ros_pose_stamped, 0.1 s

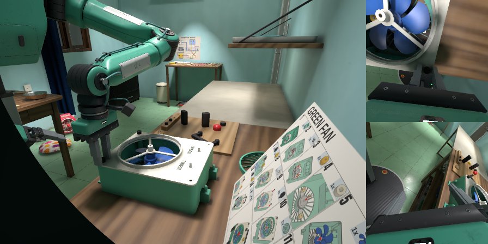R 268 -4 863, -13 81 -57, 60 52 61, 110. L 441 52 861, -1 0 -100, 17 -99 0, 25. Base. Camera 864 -255 1153, -46 81 -37, 87 49 -1
right_pose: {position: {x: 0.2682, y: -0.0036, z: 0.8631}, orientation: {x: -0.251, y: -0.849, z: -0.418, w: 0.203}}
right_gripper: {position: 0.1100}
left_pose: {position: {x: 0.4406, y: 0.0523, z: 0.8613}, orientation: {x: 0.996, y: 0.084, z: -0.003, w: 0.002}}
left_gripper: {position: 0.0252}
base: {forward: 0.0000, left: 0.0000, turn_left: 0.000}

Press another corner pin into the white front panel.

right_pose: {position: {x: 0.2681, y: -0.0036, z: 0.8631}, orientation: {x: -0.251, y: -0.849, z: -0.418, w: 0.203}}
left_pose: {position: {x: 0.4401, y: 0.0539, z: 0.8775}, orientation: {x: 0.996, y: 0.084, z: 0.000, w: -0.001}}
left_gripper: {position: 0.0322}
